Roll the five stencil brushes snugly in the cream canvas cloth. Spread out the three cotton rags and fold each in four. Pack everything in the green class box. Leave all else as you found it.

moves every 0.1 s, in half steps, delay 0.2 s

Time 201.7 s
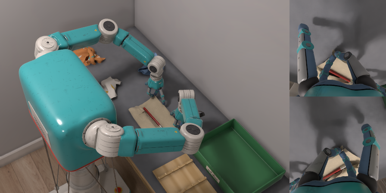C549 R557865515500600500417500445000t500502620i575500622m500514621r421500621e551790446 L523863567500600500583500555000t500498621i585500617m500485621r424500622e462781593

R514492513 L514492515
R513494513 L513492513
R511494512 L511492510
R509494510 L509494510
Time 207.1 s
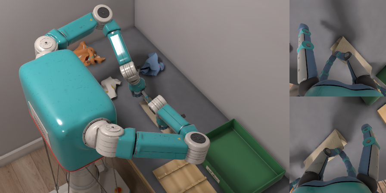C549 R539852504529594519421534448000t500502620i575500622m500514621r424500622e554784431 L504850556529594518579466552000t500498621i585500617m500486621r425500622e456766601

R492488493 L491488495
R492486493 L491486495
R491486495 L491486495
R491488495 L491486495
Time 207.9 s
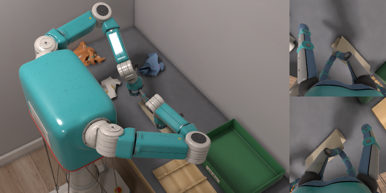C549 R536847502529594519421534448000t500502620i575500622m500514621r424500622e554782430 L501846554529594518578466552000t500498621i585500617m500486621r425500622e455763601

R493490495 L493490495
R493492495 L493490495
hold
hold
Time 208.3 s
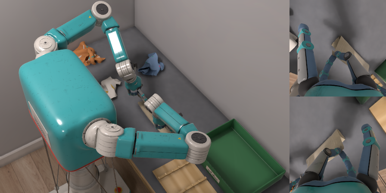C549 R535845501529594519421534449000t500502620i575500622m500514621r424500622e554781430 L500844553529594518578466552000t500498621i585500617m500486621r425500622e455761601

R500496500
hold
hold
hold
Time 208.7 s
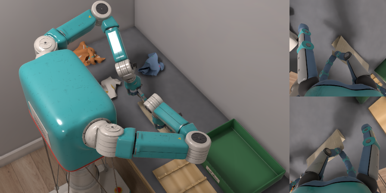C549 R535845501529594519421534449000t500502620i575500622m500514621r424500622e554781430 L500844553529594518578466552000t500498621i585500617m500486621r425500622e455761601

R495496496 L496496499
R492494493 L493494495
R492492493 L489492494
R490490492 L488490492
R490490492 L489490494
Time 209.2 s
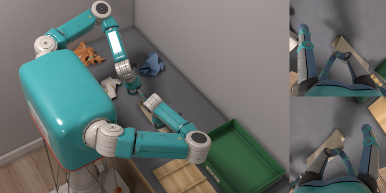C549 R534845501529594519421534448000t500502620i575500622m500514621r424500622e554781430 L499843553529594518578466552000t500498621i585500617m500486621r425500622e455761601

R490492492 L489492494499500502500
R490492492499498502500 L489492494
R490492492 L488492492
R490490492 L488490492
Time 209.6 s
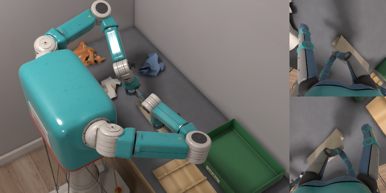C549 R532843499529594519421534449000t500502620i575500622m500514621r424500622e554780430 L497842552528594518579466552000t500498621i585500617m500486621r425500622e455760601

R488492492 L489490494
R488492492 L489492494
R490492492 L489492494499500502500
R492492493497500501500 L491492495
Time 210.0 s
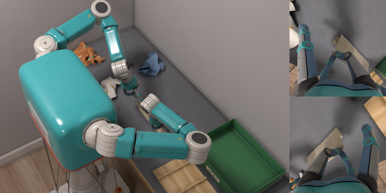C549 R530842498528594519421533448000t500502620i575500622m500514621r424500622e554780429 L495841550528594518579467552000t500498621i585500617m500486621r425500622e455759601

R493494495 L493492495
hold
R499496497
hold
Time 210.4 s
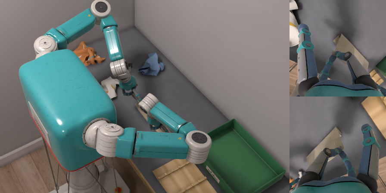C549 R528841497527595518421532448000t500502620i575500622m500514621r424500622e554779429 L493839549527595518579468552000t500498621i585500617m500486621r425500622e455759601

hold
hold
hold
R502496501 L502496501
R503494503 L505494504
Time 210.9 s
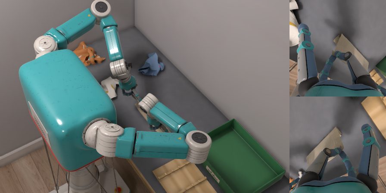C549 R528841497527595518421532447000t500502620i575500622m500514621r424500622e554779429 L493839549527595518579468552000t500498621i585500617m500486621r425500622e455759601

R507492505 L508492507
R509490505 L510490508
R511490506 L510488508
R512490508 L510488508
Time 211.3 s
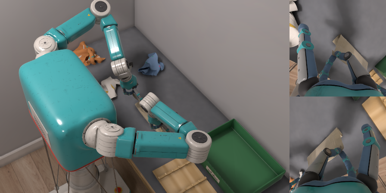C549 R529840498527595518421532447000t500502620i575500622m500514621r424500622e554779429 L495839550527595517579468552000t500498621i585500617m500486621r425500622e455758601

R512490508 L512488508
R510490508e501488503 L512490508
R513490506 L512490508
R513490506 L512490508e498490499
